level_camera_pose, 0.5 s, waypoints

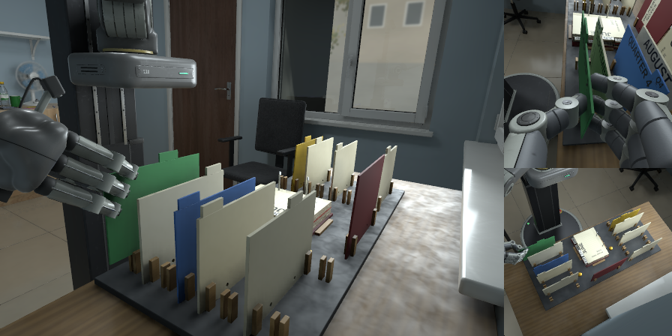R -208 170 471, 55 57 61, 78 -9 -62, 0, tips 0 -11 175, 30 9 178, 0 9 177, -30 9 178. Base. Camera 342, 1 27 96, 100 -4 0
R448543368555557561578491438000t500500500i500500500m500500500r500500500 B500500500

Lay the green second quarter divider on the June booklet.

R455526376561544566571506430000t500525485i500485493m500487494r500486494
